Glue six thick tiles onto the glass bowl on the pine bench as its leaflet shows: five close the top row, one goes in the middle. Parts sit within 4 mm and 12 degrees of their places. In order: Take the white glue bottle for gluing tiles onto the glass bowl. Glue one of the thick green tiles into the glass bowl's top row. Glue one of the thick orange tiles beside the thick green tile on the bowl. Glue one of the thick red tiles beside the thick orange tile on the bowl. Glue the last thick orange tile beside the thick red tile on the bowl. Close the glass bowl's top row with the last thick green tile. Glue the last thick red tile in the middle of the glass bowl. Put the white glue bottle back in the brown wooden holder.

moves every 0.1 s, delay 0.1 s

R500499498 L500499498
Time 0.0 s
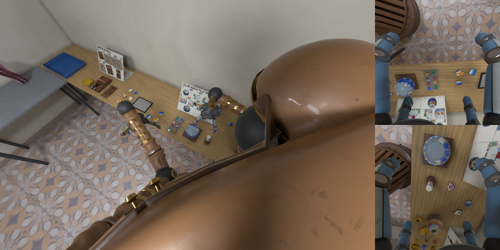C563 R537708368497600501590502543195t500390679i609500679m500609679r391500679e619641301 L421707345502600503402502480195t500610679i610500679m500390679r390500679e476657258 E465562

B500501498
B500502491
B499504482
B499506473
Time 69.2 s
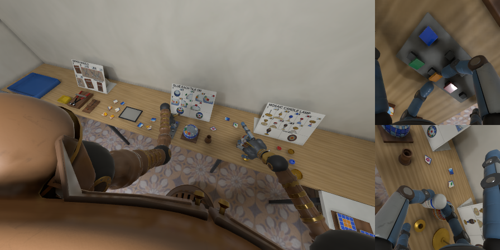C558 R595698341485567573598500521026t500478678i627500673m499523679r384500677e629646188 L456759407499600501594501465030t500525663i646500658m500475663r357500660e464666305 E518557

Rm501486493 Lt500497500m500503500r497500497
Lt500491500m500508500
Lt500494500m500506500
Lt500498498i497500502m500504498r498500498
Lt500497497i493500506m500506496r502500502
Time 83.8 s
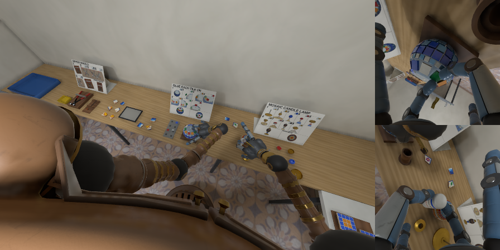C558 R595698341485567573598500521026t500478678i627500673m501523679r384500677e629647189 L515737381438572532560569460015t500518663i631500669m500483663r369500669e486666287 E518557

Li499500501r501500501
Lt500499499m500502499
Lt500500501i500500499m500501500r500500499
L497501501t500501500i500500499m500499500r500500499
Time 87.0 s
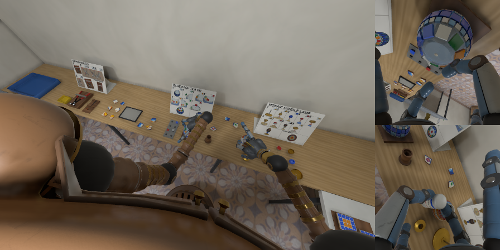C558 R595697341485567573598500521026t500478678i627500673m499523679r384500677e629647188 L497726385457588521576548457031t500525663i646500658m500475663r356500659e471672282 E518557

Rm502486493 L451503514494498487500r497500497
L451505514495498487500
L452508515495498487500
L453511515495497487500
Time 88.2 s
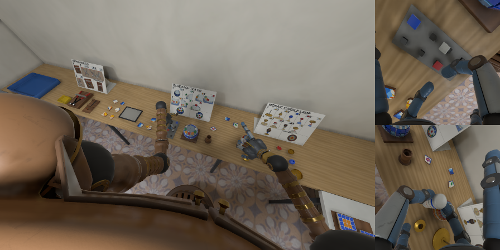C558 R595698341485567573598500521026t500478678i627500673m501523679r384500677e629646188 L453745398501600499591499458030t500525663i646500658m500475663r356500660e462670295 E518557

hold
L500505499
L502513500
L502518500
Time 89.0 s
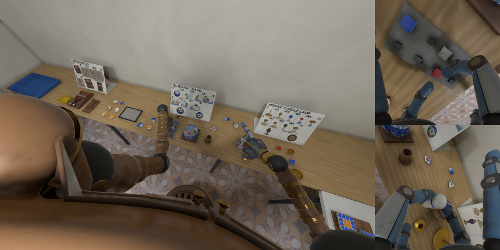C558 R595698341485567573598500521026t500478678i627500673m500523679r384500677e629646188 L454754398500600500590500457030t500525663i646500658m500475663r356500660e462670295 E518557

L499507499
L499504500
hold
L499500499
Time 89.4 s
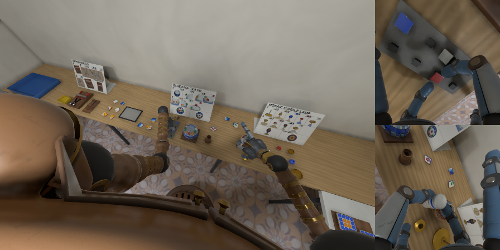C558 R595698341485567573598500521026t500478678i627500673m500523679r384500677e629646188 L454757398500600500590500457030t500525663i646500658m500475663r356500660e462670295 E518557

Lt500497500m500503500r498500498
Lt500491500m500508500
Lm500509500
Lt500498498i498500501m500504498r498500498
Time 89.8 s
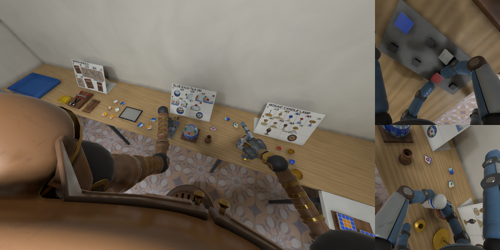C558 R595698341485567573598500521026t500478678i627500673m500523679r384500677e629646188 L454757398500600501590500457024t500521663i646500658m500478663r357500660e462670295 E518557

Lt500499499i500500499m500501499r497500497
Lt500497498i498500501m500503497r498500498
L499499500t500496499i495500505m500504498r502500501
L499496500i494500505r505500504
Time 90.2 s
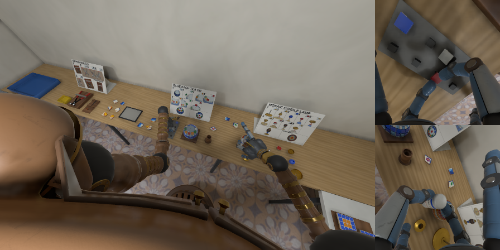C558 R595698341485567573598500521026t500478678i627500673m500523679r384500677e629646188 L454757398500600501590500457016t500517662i644500658m500482662r358500662e462670295 E518557

L499493499t500497498i492500506r505500504
L499488499i492500506m500505497r503500502
L501482499i492500506r501500501
L511474497500499500500i492500505
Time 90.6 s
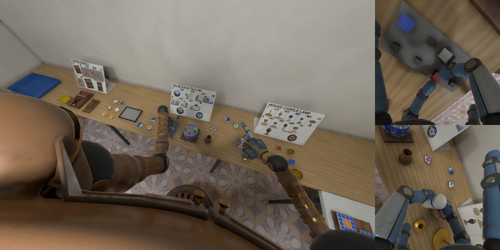C558 R595698341485567573598500521026t500478678i627500673m500523679r384500677e629646188 L454755398500600501590500457015t500517663i637500665m500482662r366500668e462671295 E518557

L523470494t500497498i492500505r499500499
L534470492499498500500i492500505
L542473491499497500500i493500504
L546476491499497500500
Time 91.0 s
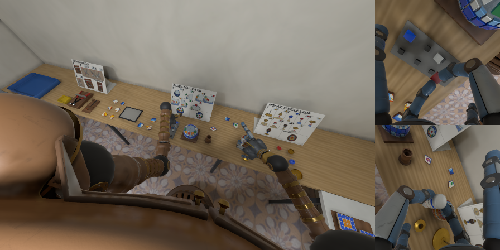C558 R595698341485567573598500521026t500478678i627500673m500523679r384500677e630646188 L463742397500600501591500459015t500517663i627500672m500482662r371500671e463671291 E518557

Rm502486493 L547479491499497500500
L548481491500496500500
L548483490500497499500
L547485490499497499500
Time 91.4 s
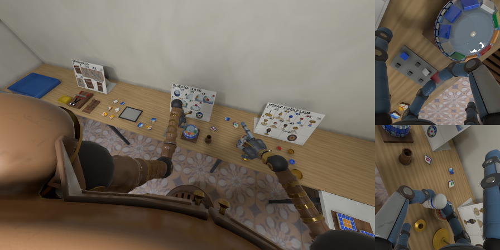C558 R595698341485567573598500521026t500478678i627500673m501523679r384500677e629646188 L484733393499600501593501464015t500517663i622500674m500482662r372500672e467671289 E518557

Rm499486493 L544489491499497499500
L535497493
L524503494500499500500
L511504496e509498500
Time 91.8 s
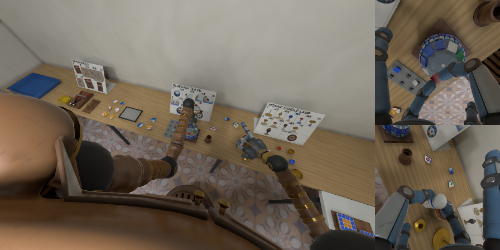C558 R595698341485567573598500521026t500478678i627500673m501523679r384500677e629646188 L502728390500600501595500468015t500517663i622500674m500482662r372500672e473670290 E518557

L503501499
hold
L498499500500500499500
hold
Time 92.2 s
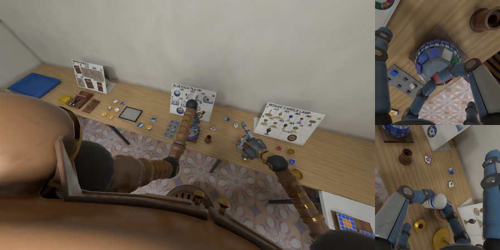C558 R595698341485567573598500521026t500478678i627500673m500523679r384500677e629647188 L507730389499600501595501468015t500517663i622500674m500482662r372500672e475669289 E518557

L499500499
L499505499501502500500
L499510498501504501500
L499509498501504500500
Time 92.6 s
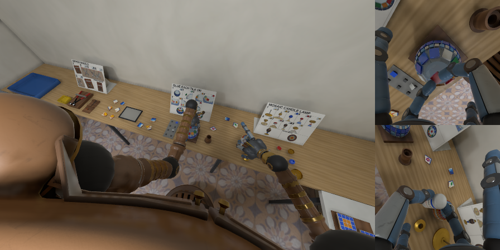C558 R595698341485567573598500521026t500478678i627500673m500523679r384500677e629646188 L507731389500600501594501467015t500517663i622500674m500482662r372500672e475670289 E518557

L499505499
L499503500
L499502500m500504498r497500498
Lt500499499m500501499r499500499
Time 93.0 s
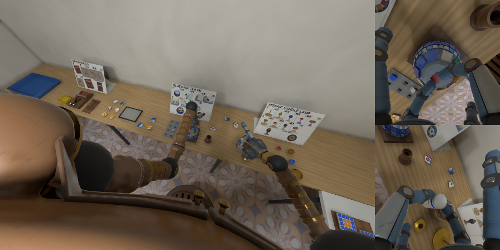C558 R595698341485567573598500521026t500478678i627500673m500523679r384500677e629646188 L507733389500600502593501464015t500517663i622500674m500482662r373500672e474670288 E518557

Lt500501500m500499500r499500500
Lt500502500
L498500499t500503500m500498500r498500499
Lt500503500m500497500
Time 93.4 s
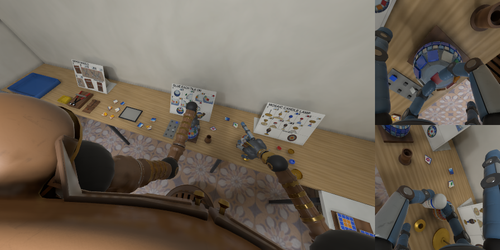C558 R595698341485567573598500521026t500478678i627500673m500523679r384500677e629647188 L507734389500600502593501464017t500518662i622500674m500481662r373500672e474670288 E518557

L499499499t500506500i504500498m500494500r497500498
Li514500492m500496501r490500493
Lt500504501i518500488r486500490
Li516500489r487500490
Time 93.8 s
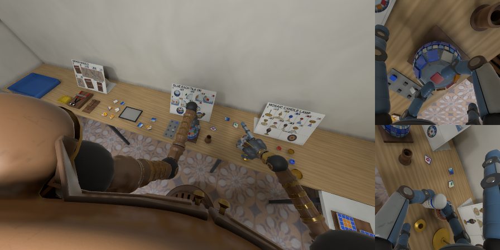C558 R595698341485567573598500521026t500478678i627500673m500523679r384500677e629646188 L507734389500600502593501464027t500523662i627500672m500476662r369500670e474670288 E518557

Li511500491r494500495
Li507500494r495500496
Lr496500496
Li503500497
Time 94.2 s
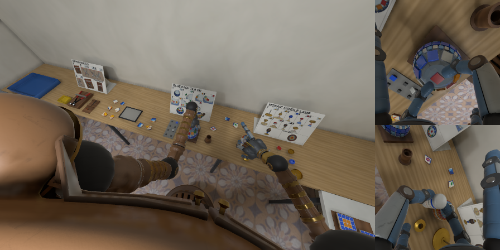C558 R595698341485567573598500521026t500478678i627500673m500523679r384500677e629646188 L507734389500600502593501464029t500525663i642500661m500476663r357500660e474670288 E518557

Lr497500497
Lr497500497
Li503500497
hold
Li503500497r497500497
Li506500494
Lr497500497
Lr497500497
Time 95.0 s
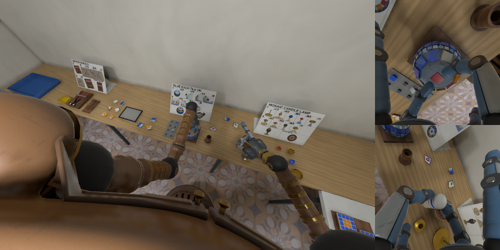C558 R595698341485567573598500521026t500478678i627500673m500523679r384500677e629646188 L507734389500600502593501464029t500525663i639500664m500476663r359500662e474670288 E518557

L498499498r497500497
Lr497500497
Lr497500497
hold
Lr495500496
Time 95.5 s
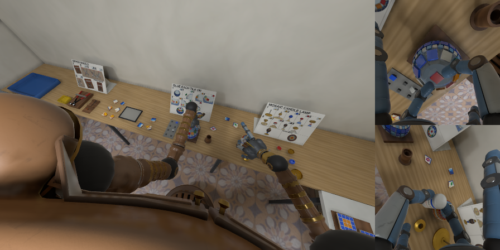C558 R595698341485567573598500521026t500478678i627500673m500523679r384500677e629646188 L507734388500600502593501464029t500525663i640500663m500476663r363500665e474670288 E518557

L499499500r494500495
L499498500
L499495499r495500496
L499492499r495500496
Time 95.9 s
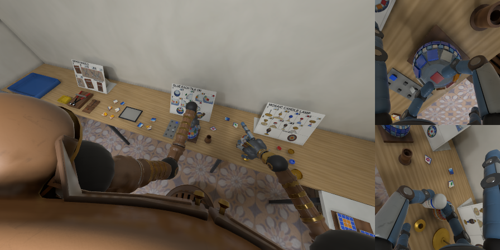C558 R595698341485567573598500521026t500478678i627500673m500523679r384500677e629646188 L507733388500600502593501464029t500525663i640500663m500476663r360500663e474670288 E518557

L499489499
L499485499r496500496
L497477498t500505500m500495500
L493467496t500510501m500489502
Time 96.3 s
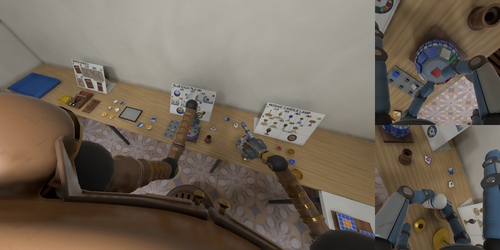C558 R595698341485567573598500521026t500478678i627500673m500523679r384500677e629646188 L507729388500600502593501464029t500525663i640500663m500476663r356500659e474670288 E518557

L486464492503499499500t500513507m500484510
L478467487509498498500t500515514m500483515
R490501504 L471473483513498496500t500514513m500484513
R476505513e486518517 L468479480515498495500
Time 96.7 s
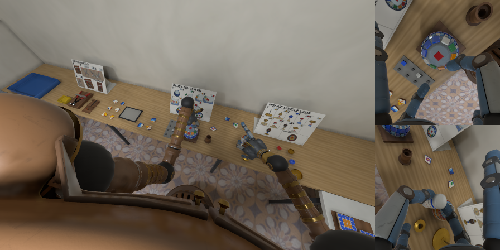C558 R594698341485567573598500521026t500478678i627500673m500523679r384500677e629646188 L500713384502599512594502466065t500542674i640500663m500457675r354500658e468672283 E518557

R465507520e479525525 L466483480515497495500t500506503
R460507524e474527529 L467487481515498495500t500502500
R459507525e471527530 L467489481515498495500t500502500e441500457
R459507525e469526530 L467490479515498494500e446496451
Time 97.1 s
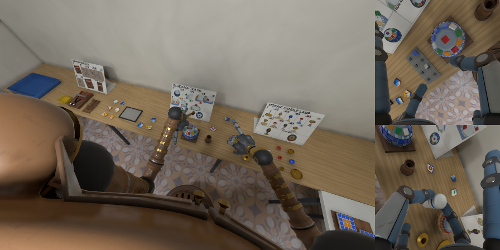C558 R580701351484567573598500521026t500478678i627500673m500523679r384500677e621656198 L487705377508593535595503470079t500549679i640500663m500451679r354500658e444677266 E518557

R458506525e466525530 L467490478515498494500e452491444
R457506525e463523531 L466490477516498495500e460486438
R457509525e460521530 L465490477517498495500e466480433
R458513525e459519528 L466489478517498494500e467475434
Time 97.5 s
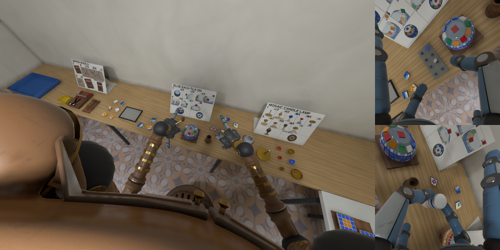C558 R564704361484567573598500521026t500478678i627500673m500523679r384500677e607667211 L475701370513584553596502473080t500550679i640500663m500450679r354500658e423673242 E518557

R462516523501501500500m499486493e461515524 L468488479516498494500e468471440
R472521517e470510516 L473489482514498495500e474471450
R483521510e481505509 L480490486511499497500
R493513503e492502504 L490494492506499498500
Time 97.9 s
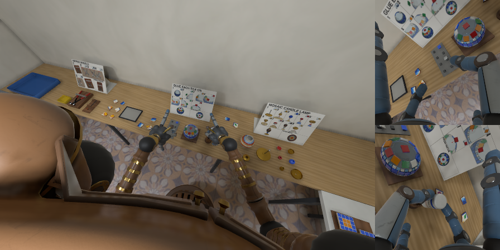C558 R548713372485567573598500520026t500478678i627500673m499523679r384500677e592673221 L461695362517567572597500477080t500550679i640500663m500450679r354500657e411662217 E518557

Re499500501
L501500499501500500500
R501499499500500500500
hold
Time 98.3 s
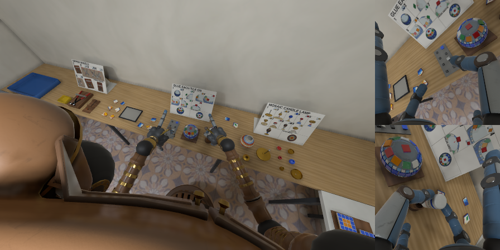C558 R547715372485567573598500520026t500478678i627500673m499523679r384500677e589674222 L459694361517564575597500478080t500550679i640500663m500450679r354500657e409658212 E518557

L499499499
hold
R501499499
R502499499
